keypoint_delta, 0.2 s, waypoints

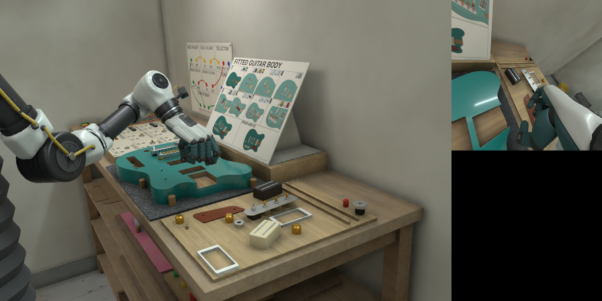R -88 334 954, 0 100 1, 89 1 -46, 15, tips 17 25 107, 17 68 108, 6 43 74, -10 40 66, -21 39 60. Base. Camera 1272, -2 30 95, 100 7 0

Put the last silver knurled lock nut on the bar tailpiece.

R527504451494501497506500503t499499500i500500500m500500500r500500500l501500499 B500500500
